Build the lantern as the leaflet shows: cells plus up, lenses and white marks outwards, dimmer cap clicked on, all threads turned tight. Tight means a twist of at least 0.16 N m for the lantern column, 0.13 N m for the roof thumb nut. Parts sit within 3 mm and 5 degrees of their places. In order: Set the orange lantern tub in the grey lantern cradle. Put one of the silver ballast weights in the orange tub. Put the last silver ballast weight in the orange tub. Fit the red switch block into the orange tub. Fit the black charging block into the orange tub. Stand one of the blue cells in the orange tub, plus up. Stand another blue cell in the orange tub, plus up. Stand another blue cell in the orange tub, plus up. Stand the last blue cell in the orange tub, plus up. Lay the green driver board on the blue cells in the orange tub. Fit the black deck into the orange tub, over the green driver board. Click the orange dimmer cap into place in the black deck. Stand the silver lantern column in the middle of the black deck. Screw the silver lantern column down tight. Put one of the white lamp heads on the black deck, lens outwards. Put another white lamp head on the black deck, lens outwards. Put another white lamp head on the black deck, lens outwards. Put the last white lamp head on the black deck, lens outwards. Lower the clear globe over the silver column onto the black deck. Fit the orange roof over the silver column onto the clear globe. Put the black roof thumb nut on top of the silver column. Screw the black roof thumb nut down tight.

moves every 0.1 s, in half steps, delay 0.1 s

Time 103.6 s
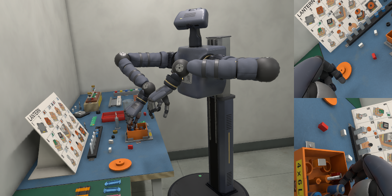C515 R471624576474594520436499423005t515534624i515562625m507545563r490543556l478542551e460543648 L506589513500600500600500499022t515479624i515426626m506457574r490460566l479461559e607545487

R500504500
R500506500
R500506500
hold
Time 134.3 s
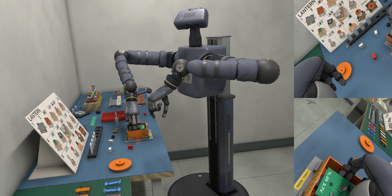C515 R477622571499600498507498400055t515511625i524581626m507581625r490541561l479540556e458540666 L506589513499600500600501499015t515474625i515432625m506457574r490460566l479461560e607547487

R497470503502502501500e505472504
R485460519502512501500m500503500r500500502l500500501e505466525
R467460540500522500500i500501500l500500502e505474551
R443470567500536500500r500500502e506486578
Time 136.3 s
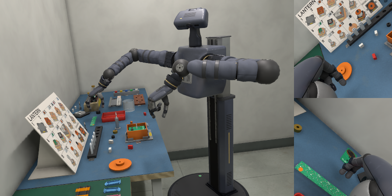C515 R406614656500600500400500494064t515507625i524586626m507586625r490540566l479539559e476545722 L506589513499600500600501499015t515474625i515432625m506457574r490460566l479461560e607547487

R417508595500552500500e489500486
R418508594500552500500e480498474
R421510590502550501500
R431508578502542501500
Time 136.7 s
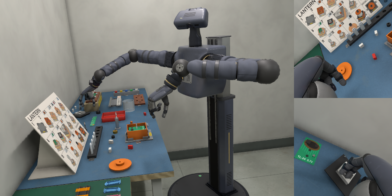C515 R388616677501600500405501532064t515507625i524586626m507586625r490540566l479539559e472545717 L506589513499600500600501499015t515474625i515432625m506457574r490460566l479461560e607547487

R449508559502532501500
R472504531502518501500
hold
hold
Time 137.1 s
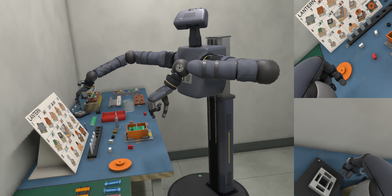C515 R379617688501600500414500550064t515507625i524586626m507586625r490540566l479539559e469546713 L506589513499600500600501499015t515474625i515432625m506457574r490460566l479461560e607547487

hold
R500500500
hold
R490510497500502500500t500499500i500501500m500501501
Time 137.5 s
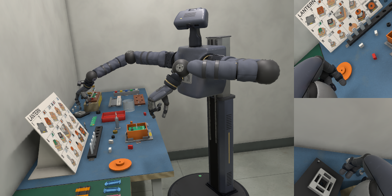C515 R379617687500600500414500550064t515507625i524586626m507586625r490540566l479539559e469546713 L506589513499600500600501499015t515474625i515432625m506457574r490460566l479461560e607547487

R472528487500506500500
R464544484500508500500i500501500m500501500
R473552488
R487546494
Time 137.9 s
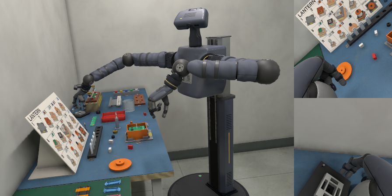C515 R373625685501600500416500554065t515507625i524587626m507587625r490540566l479539559e464551704 L506589513499600500600501499015t515474625i515432625m506457574r490460566l479461560e607547487

R496532499e496510486
R500518500
R500508500
hold
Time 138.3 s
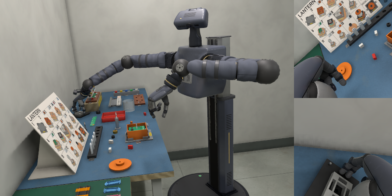C515 R373630685500600500416500554065t515507625i524587626m507588625r490540566l479539559e463553701 L506589513499600500600501499015t515474625i515432625m506457574r490460566l479461560e607547487

hold
hold
R501500498t500507500i500492500m500492500
R501502498t500510500i500489500m500488500
Rt500510500i500489500m500488500
